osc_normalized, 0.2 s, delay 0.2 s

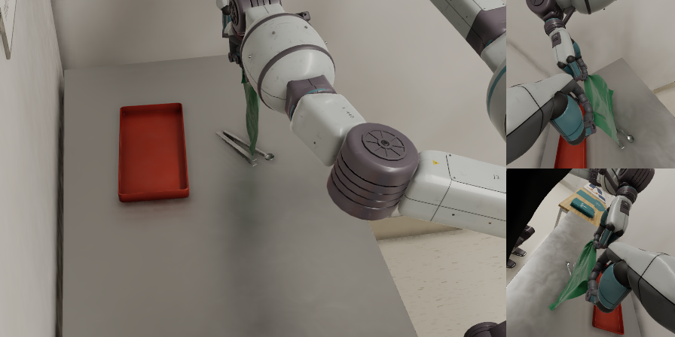R 667 -567 211, 1 3 -100, 16 99 3, 0, tips 24 51 133, 28 66 135, 9 56 79. L 665 -411 211, 1 -3 -100, -18 98 -3, 0, tips 24 -50 133, 28 -67 135, 9 -56 78. Base. Camera 873 1093 1135, -11 -78 -61, -99 15 -1

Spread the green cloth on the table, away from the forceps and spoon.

[-0.042, 0.067, 0.015, 0.000, 0.000, 0.000, 1.00, 0.000, 0.000, 0.000, 0.000, 0.000, 0.000, 0.000, 0.000, 0.000, -0.041, 0.065, 0.016, 0.000, 0.000, 0.000, 1.00, 0.000, 0.000, 0.000, 0.000, 0.000, 0.000, 0.000, 0.000, 0.000, 0.000, 0.000, 0.000]
